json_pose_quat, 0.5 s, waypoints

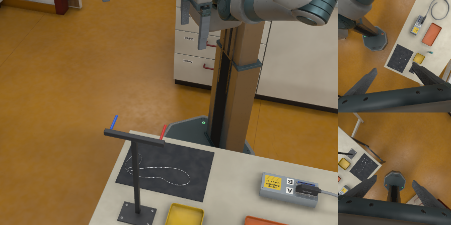R 517 76 562, 0 0 -100, 0 -100 0, 128. L 313 419 558, 0 0 -100, 0 100 0, 128. Camera 786 1452 1337, -26 -66 -71, -94 34 2
{"right": {"position": [0.517, 0.076, 0.562], "rotation": [0.000, -1.000, 0.000, 0.000], "gripper": 0.128}, "left": {"position": [0.313, 0.419, 0.558], "rotation": [0.000, 0.000, -1.000, 0.001], "gripper": 0.128}}

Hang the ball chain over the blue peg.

{"left": {"position": [0.307, 0.424, 0.538], "rotation": [0.001, 0.057, -0.998, 0.002], "gripper": 0.120}}
